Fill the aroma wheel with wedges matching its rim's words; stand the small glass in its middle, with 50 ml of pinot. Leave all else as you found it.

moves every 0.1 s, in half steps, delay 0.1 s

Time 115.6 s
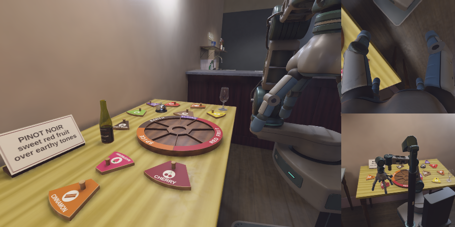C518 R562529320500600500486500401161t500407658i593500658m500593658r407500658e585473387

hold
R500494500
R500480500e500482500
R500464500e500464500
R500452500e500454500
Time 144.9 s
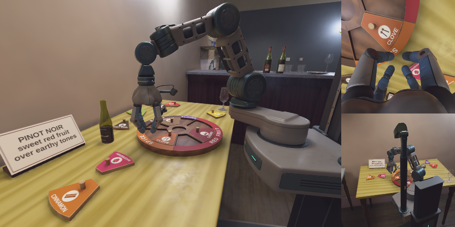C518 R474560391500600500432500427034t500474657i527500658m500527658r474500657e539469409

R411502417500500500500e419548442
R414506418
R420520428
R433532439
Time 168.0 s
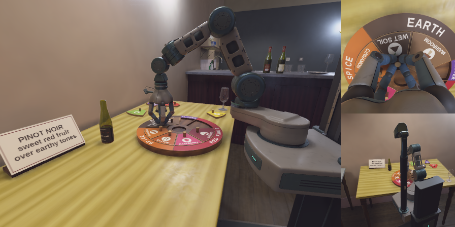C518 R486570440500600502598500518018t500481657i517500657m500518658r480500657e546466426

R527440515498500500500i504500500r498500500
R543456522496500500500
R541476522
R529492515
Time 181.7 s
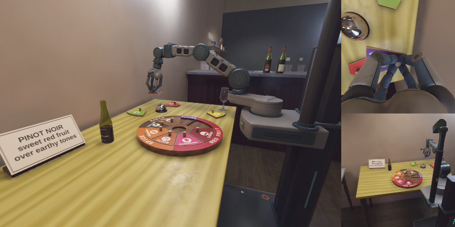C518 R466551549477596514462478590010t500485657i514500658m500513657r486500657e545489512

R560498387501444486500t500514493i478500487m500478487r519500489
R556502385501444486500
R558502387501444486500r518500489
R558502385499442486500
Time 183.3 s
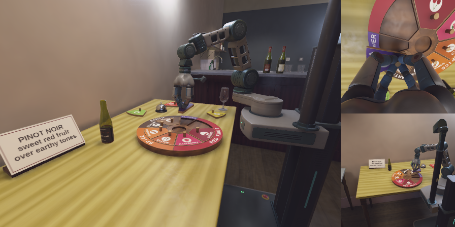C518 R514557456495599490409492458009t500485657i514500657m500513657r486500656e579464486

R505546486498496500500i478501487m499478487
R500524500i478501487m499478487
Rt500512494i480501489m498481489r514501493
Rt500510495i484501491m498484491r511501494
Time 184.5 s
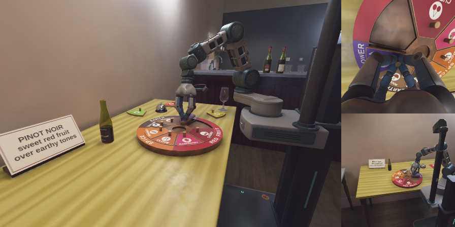C518 R515568452493597475411483458009t500485657i514500658m500513657r485500657e577466488

R500510502490500503500i483501491m498484491r511501495
R500510500i483501491m498484491r511501495
R500510500498500500500i483501491m498483491r511501495
R500510500t499510495i483501491m497483491r511501494
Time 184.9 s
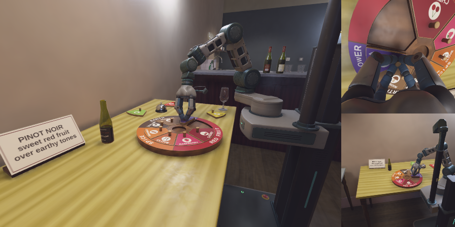C518 R515570452492595471411480459009t500485657i514500658m500513657r485500657e576467489

R500512500t499510495i483501491m497483491r511501494
R500510500t499510495i483501491m497483491r511501494
R500506500t499510495i483501491m497483491r511501494
Rt499510495i483501491m497483490r511501494
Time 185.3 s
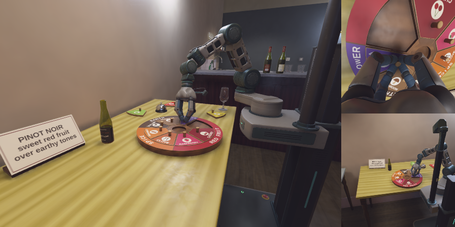C518 R515572452492595470411480459009t500485657i514500658m500513657r485500657e575468489

Rt499510495i483501491m497483491r511501495
Rt499510495i483501491m497483491r511501495
Rt500508496i487501493m498487493r508501496
Rt500503499i496500498m499496498r503500499
R500498500t500499500i501500500m500501500r499500500
R500496500t500497500i503500500m500503500r497500500
R500494500t500495500i505500500m500505500r495500500
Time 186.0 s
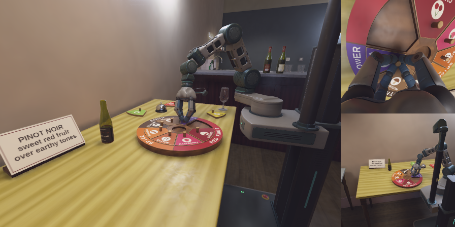C518 R515571452492595470411480459013t500483657i516500658m500515658r484500657e575468489

R500482500t500489499i512500499m500513499r488500499
R500468504t500490500i510500500m500511500r491500500
R497454528502500500500t500494500m500507500
R495448558t500499501i502500500
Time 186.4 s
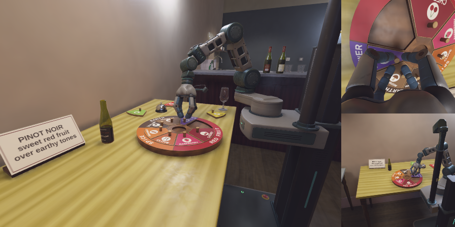C518 R515567453492595470411480459033t500473657i526500658m500526657r475500657e577467490

R491464591504500498500
R490484609508500498500
R488496617510500497500
R488498619512500495500
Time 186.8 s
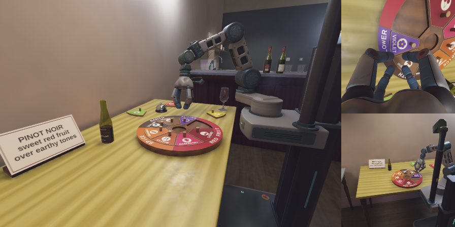C518 R513560473493596474411482458034t500473658i526500658m500526658r474500657e581465496

R488500619512500495500
R488500617512500497500
R488500617512500497500e492516532
R488498617512500497500e490522535
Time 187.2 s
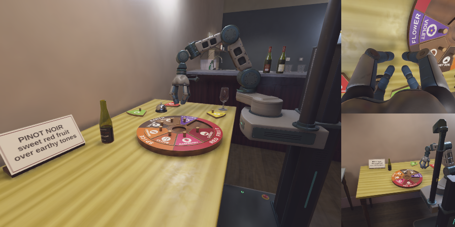C518 R511560502496598483411489457034t500473658i526500658m500526658r474500657e579468505

R488500617512500497500
R488500617514500497500
R486500617514502497500
R486500617512502499500
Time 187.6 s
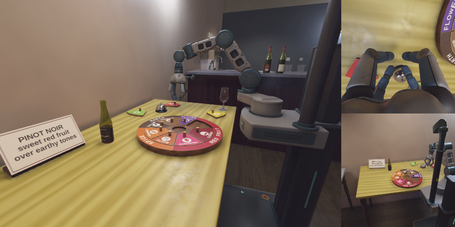C518 R508560528498600491410494456034t500473658i526500658m500526658r474500657e575473512

R486500617512500499500
R488504613512500497500
R487518601512500497500
R488532585
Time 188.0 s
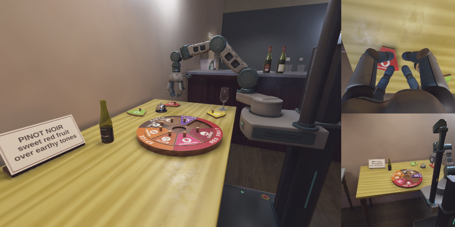C518 R506561552500600498410499456034t500473658i526500658m500526658r474500657e568480520

R493538548506500500500
R497536516
R498520498
hold
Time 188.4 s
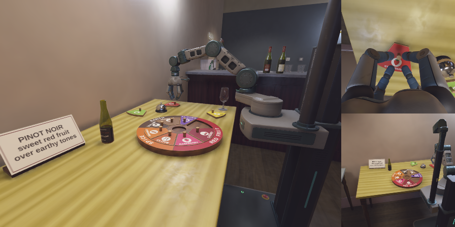C518 R506568558500600500410500456034t500473658i526500658m500526658r474500657e565484523

hold
hold
hold
hold
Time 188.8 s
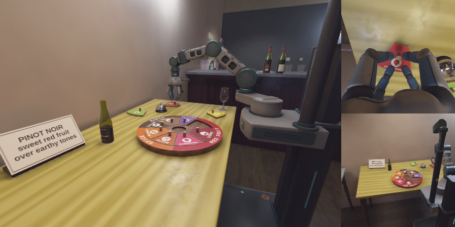C518 R505568558500600501410500456034t500473658i526500658m500526658r474500657e565484523

R500512496t500506500i495500500m500495500r504500501
R500524494
R498534496t500506500i495500500m500495500r505500500
R498534500t500506500i494500500m500495500r506500500e498518506
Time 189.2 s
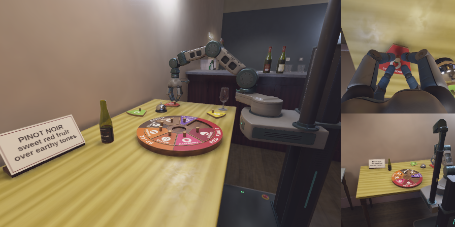C518 R505571558500600500410500456025t500478658i523500658m500523658r477500658e565484523

R500526500t500506500i494500500m500495500r506500500
R502514500t500506500i494500500m500495500r506500500
R500506500t500506500i494500500m500495500r506500500
Rt500506500i494500500m500495500r506500500
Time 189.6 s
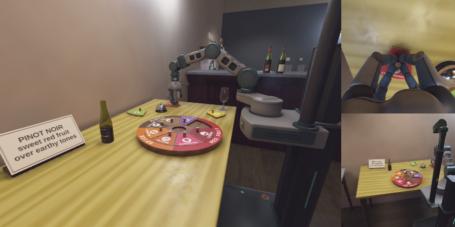C518 R505576558500600501410500456013t500485658i516500658m500517658r483500658e564487524

R500500500t500501500i494500500m500497500r506500500
Rt500504497i495500497m500494497r506500497
Rt500509494i487500492m500486492r513500492
Rt500515492i480500487m500479488r520500487
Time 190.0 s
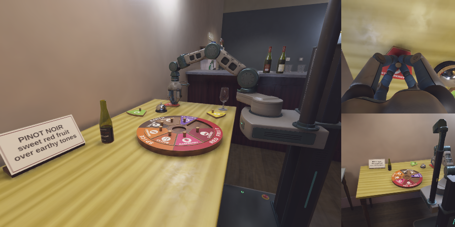C518 R505576558500600501410500456009t500488657i514500658m500515658r486500658e564487524

R500492500t500514492i479500487m500479487r521500487
R500476500
R502450494500502500500
R505420480500504500500
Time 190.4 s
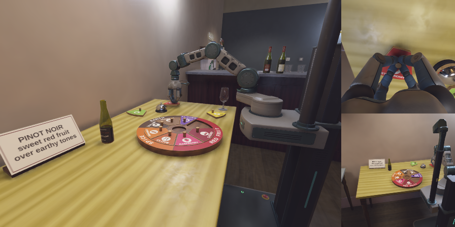C518 R505573558500600500410500456007t500489657i513500657m500515657r487500657e565486523

R509418449500514500500
R515442413500530500500
R520470389500548500500
R524488381498562500500
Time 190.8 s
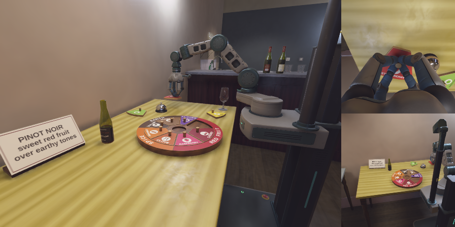C518 R508559544500600501404500471007t500489657i513500657m500515657r487500657e570477516

R524498379498568500500
R524502379498568500500
R524502377498568498500e530478456
R524500377498568498500e526484461
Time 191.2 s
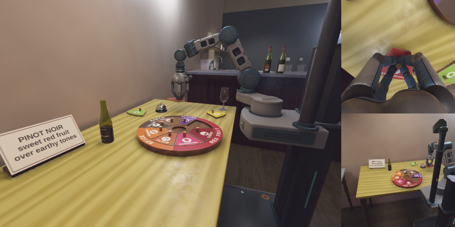C518 R513558515500600501403499526007t500489657i513500657m500515657r487500657e580467502

R524500379498570500500
R524500379498570500500
R522500379498568500500
R522500379498568498500
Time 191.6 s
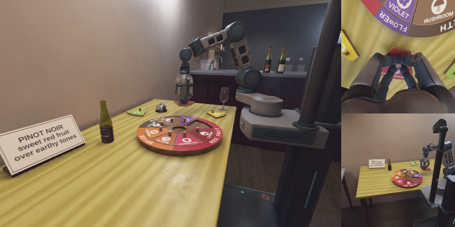C518 R518558492500600501424499565007t500489657i513500657m500515657r487500657e583464496

R524500379498570500500
R524500379500570500500
R524502379500568500500
R522502379498566498500
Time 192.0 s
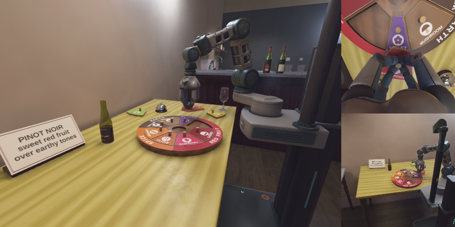C518 R523558466500600501465499594007t500489657i513500657m500515657r487500657e584462488

R520514389498556498500
R519532405500540500500
R513542435500524500500
R505542472
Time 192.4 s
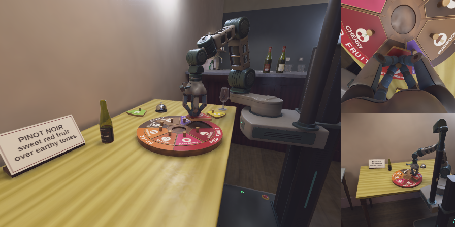C518 R527563444501600501500499600007t500489657i513500657m500515657r487500657e580463479

R502530496e492514492
R500514502
hold
hold
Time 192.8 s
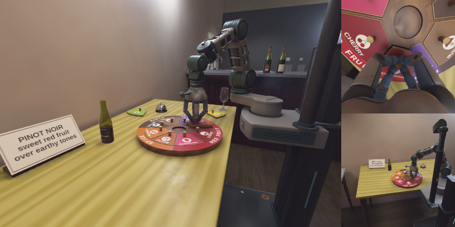C518 R527569442501600501503499600007t500489657i513500657m500515657r487500657e577465476

Rt500512494r521501487
R500500500
R500504496500496498500
R500506496
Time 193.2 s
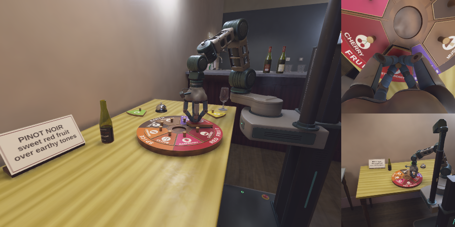C518 R527569441501600500502500600007t500489657i513500657m500515657r487500657e577465476

R500508498
R500510500
R500512500
R500512500
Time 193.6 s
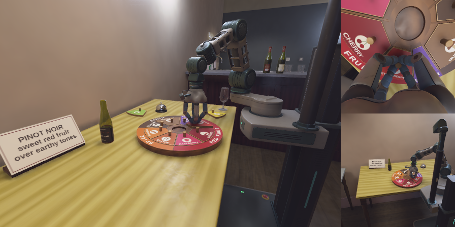C518 R527571441501600500501500600007t500489657i513500657m500515657r487500657e576466475

R500510500
R500506500
hold
R500500500
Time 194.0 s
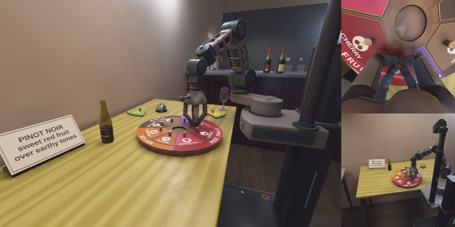C518 R527573441501600500501500600007t500489657i513500657m500515657r487500657e575466475

R500500500
hold
Rt500506497i490500494m500489494r511500494
R500498500t500500499i501500500m500500501r499500500
Rt500498500i502500500m500502500r498500500
R500496500t500496500i504500500m500504500r496500500
R500486500t500489500i510500500m500510499r490500500
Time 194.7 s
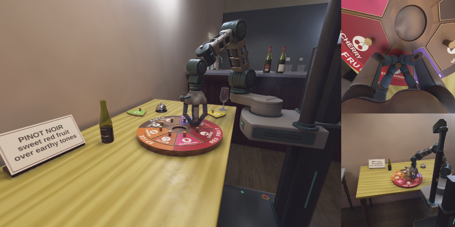C518 R527572441501600501501499600011t500486657i515500658m500517658r484500658e575466475

R500470500t500476500i522500500m500523499r478500499
R505448514500498500500t500468500i531500500m500531500r469500500
R514424539500494500500t500468500i534500500m500533500r467500500
R526416569500488500500t500478500m500522500
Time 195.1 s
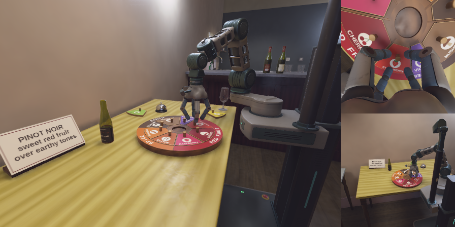C518 R528564443501600500500500600063t500459658i538500658m500541658r461500658e578464477

R533424590500478500500
R538434604500470500500m500504500
R540442612502466498500
R542450616502464498500
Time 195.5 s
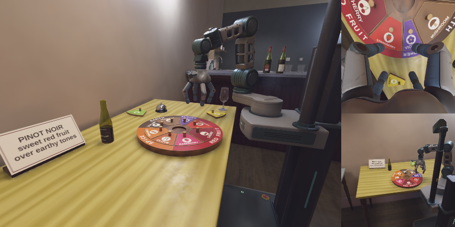C518 R535548463500600500482500598095t500443658i557500658m500557658r444500658e595460489

R542460618502464498500
R546472620500464498500
R550482622500464500500
R556490619502464500500
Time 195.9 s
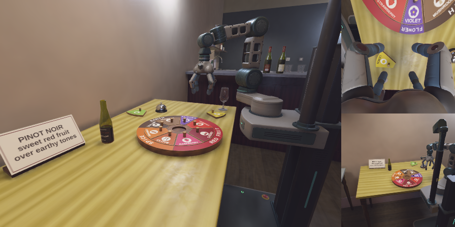C518 R546540491500600499454500589095t500443658i557500658m500557658r443500658e616459497

R566494613502464500500
R574496608502462500500
R582494604502460500500
R587488596502460498500
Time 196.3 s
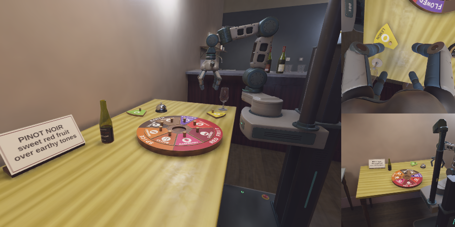C518 R559539512499600500434500575095t500443658i557500658m500557658r443500658e626459497

R593480587502458498500
R598484577502466500500
R601500563e551500477
R588512543502496498500
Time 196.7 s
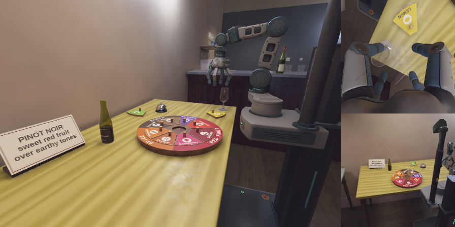C518 R579536529499600500417499555095t500443658i557500658m500557658r443500658e639459492

R563514527
R533510512
R512504505
hold
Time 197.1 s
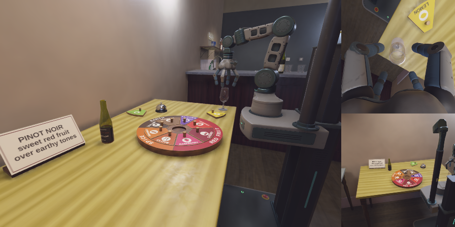C518 R591538534500600500416499555095t500443658i557500658m500557658r443500658e645459488

hold
hold
hold
R500512498t500505500i495500500m500495500r505500500
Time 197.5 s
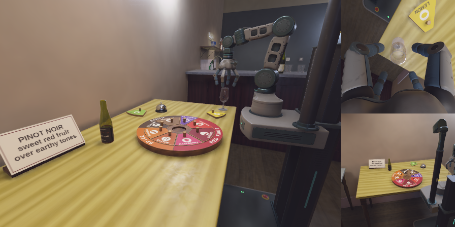C518 R591538534500600501416500555095t500443658i557500658m500557658r443500658e645459488

R500528496
R500546498t500505500i495500500m500495500
R500558500t500505500i495500500m500495500r505500500
R500562500t500505500i495500500m500495500r505500500
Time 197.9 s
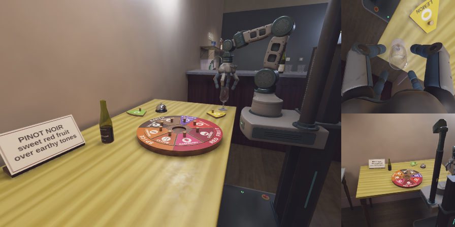C518 R591545534500600501416500555085t500448658i552500658m500552658r448500658e644459489

R500560500t500505500i495500500m500495500r505500500
R500552500t500505500i495500500m500495500r506500500
R500542500t500505500i495500500m500495500r506500500
R500530500t500506500i495500500m500494500r506500500
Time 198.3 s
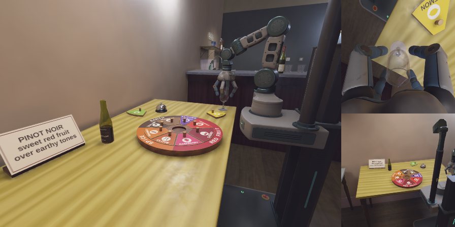C518 R591558534500600501416500555074t500454658i547500658m500547658r454500658e640459492

R500520500t500506500i494500500m500494500r506500500
R500514500t500506500i494500500m500494500r506500500
R500508500t500506500i494500500m500494500r506500500
Rt500506500i494500500m500494500r506500500
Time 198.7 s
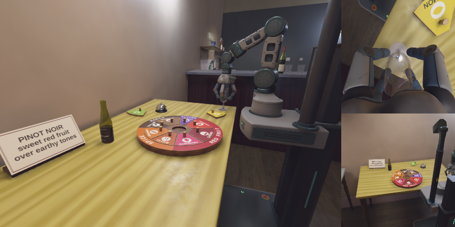C518 R591562534500600501416500555058t500462658i540500658m500539658r461500658e638459494

Rt500506500i494500500m500494500r506500500
R500500500t500501500i494500500m500499500r506500500
Rt500504498i495500498m500494498r506500498
R500498500t500507497i490500496m500488496r511500496
R500486500t500511496i485500494m500484494r515500494
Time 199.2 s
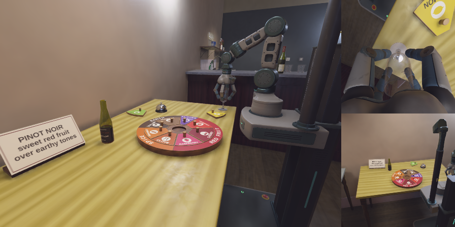C518 R591562534500600501416500555054t500465658i537500658m500537658r465500658e638459494

R498466498
R496436496
R488414493t500509497
R461416482
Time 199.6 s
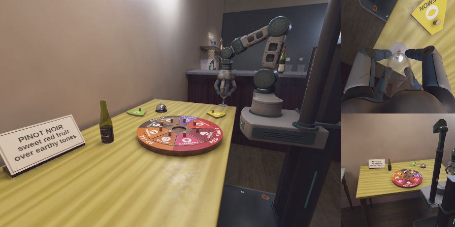C518 R590552533500600501416499555052t500466657i536500657m500536657r465500658e641459491

R432434468
R413462452
R409484443
R410494435
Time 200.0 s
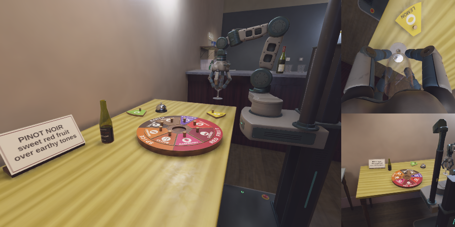C518 R573540524500600501416500555052t500465657i536500657m500536657r465500658e637459493

R414498428
R422500420
R427500416
R433500411
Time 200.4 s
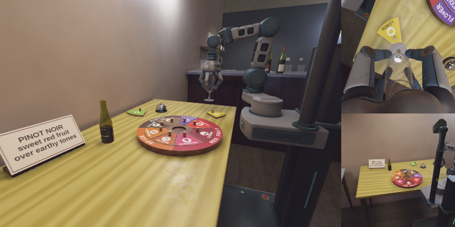C518 R558540510500600501417500555052t500465657i536500657m500536657r465500658e628459496

R437500409
R441500407
R441500405
R441500405
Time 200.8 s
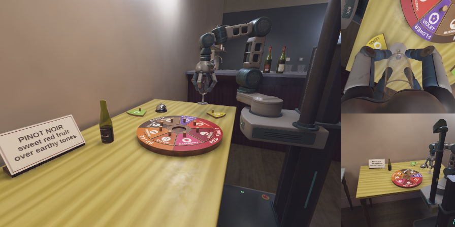C518 R544540490500600501417500555052t500465657i536500657m500536657r465500658e616459497

R441500405
R441500407
R441500407
R441500407e424512464
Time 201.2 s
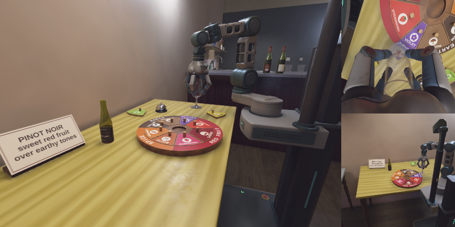C518 R531540470500600501417500555052t500465657i536500657m500536657r465500658e600459493

R441500407
R443500407
R441500405
R441506405
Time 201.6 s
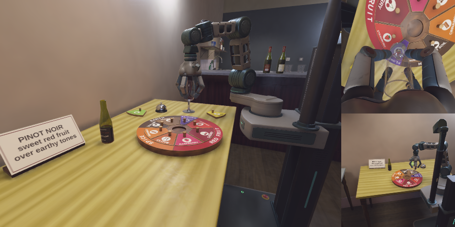C518 R517541447501600501416500555052t500465657i536500657m500536657r465500658e579462480

R445514411
R456540432
R472562457
R487558483
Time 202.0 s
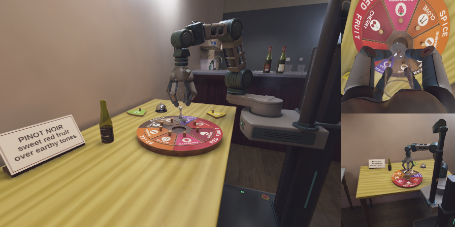C518 R508547432501600501417500555052t500465657i536500657m500536657r465500658e568466471

R498542496
R502522500
hold
R500498502
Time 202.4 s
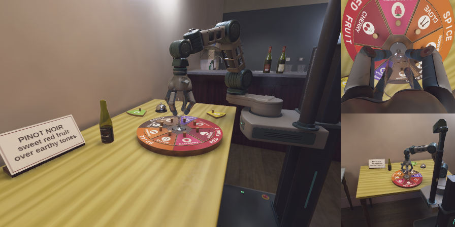C518 R507554431500600501416500555052t500465657i536500657m500536657r465500658e565468468

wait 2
R500500500
hold
R500502500
R500504500
